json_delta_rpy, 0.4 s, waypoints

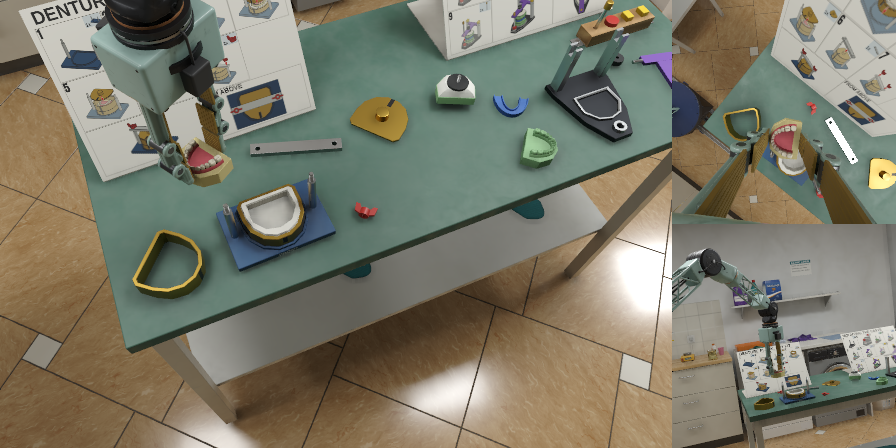R 774 592 177, -1 1 -100, 86 51 0, 59. Camera 756 63 832, 21 45 -87, 91 -41 1

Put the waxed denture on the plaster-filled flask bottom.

{"arm": {"position": {"x": 49.3, "y": -37.1, "z": -3.1}, "rotation": {"roll": -0.3, "pitch": -0.5, "yaw": 35.4}, "grip": 0.28}}
